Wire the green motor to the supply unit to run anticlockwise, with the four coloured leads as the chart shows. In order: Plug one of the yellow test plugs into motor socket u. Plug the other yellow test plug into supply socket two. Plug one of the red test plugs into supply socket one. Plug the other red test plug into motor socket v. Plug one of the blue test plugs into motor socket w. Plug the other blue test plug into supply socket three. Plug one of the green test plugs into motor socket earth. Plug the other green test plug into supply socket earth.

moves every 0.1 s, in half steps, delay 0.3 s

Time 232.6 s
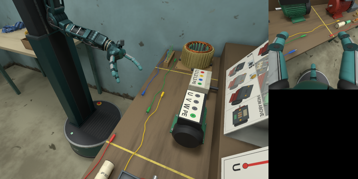C540 R483607404534561429406522473148t500416653i573542653m427542653e392560474

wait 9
R503504504502498501500
R509526522511488510500t500506500i495497500m505497500
R518550545522476520500t500512500i490494500m510494500
R524568574531462528500t500511500i490494500m510494500
R523574594538452532500t500509500i491495500m509495500
R510568610540446531500t500506500i491495500m509495500
R501556616541444529500t500505500i491495500m509495500
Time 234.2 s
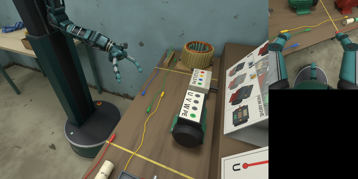C540 R486614410536571439408516465134t500425653i565538653m435538653e394560473

R486544623541442525500t500505500i491495500m509495500
R476530622542440523500t500507500i491495500m509495500
R462518622542438519500t500508500i490494500m509495500
R453506617544438515500t500508500i490494500m510494500
R443494612543440512500t500508500i490494500m510494500
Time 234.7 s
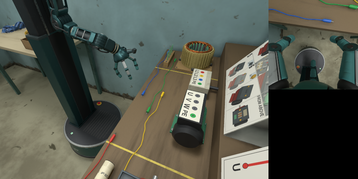C540 R486630441532593485431513429108t500434653i552530653m448530653e399562469

R435482604544440510500t500508499i490494494m510494495
R433476590541446507500t500508500i490494490m510494490
R440474571536454504500t500508500i490494486m510494486
R449478553530464503500t500512495i490494489m510494488
R463482535521474502500t500512491i490495493m510494493
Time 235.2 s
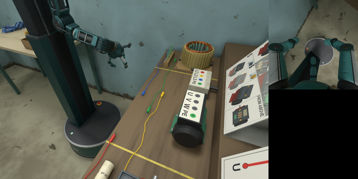C540 R471629471516593533473536411076t500447652i537521650m463521650e402562467

R480490519513486500500t500511488i491495497m509495497
R492496507t500511488i494497499m505497499
Rt500510492m504498499
Rt500508496m502499500
Rt500506499
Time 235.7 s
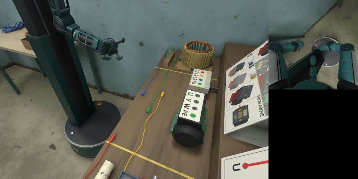C540 R461625482505585553493553416042t500464642i522513637m478513637e403562466

Rt500505500
Rt500495502i497498499m503498499
Rt500502500i499500500m501500500 B502500499
B509500494
Rm499501500 B521500486
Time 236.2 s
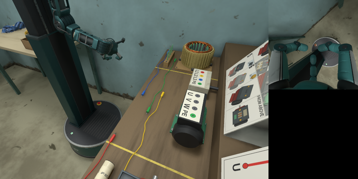C540 R461625482505585553493553416031t500476637i520512637m480511637e403562466

B533499477
B543499469
B552498464
B560498459
B565497456
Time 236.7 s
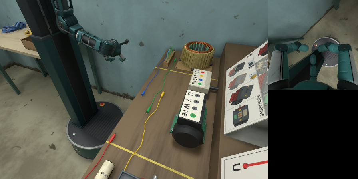C540 R470624474508585553489553416029t500477637i519511636m481511636e410562463

B568497454
B570497453
B569497454
B566497455
B560498459
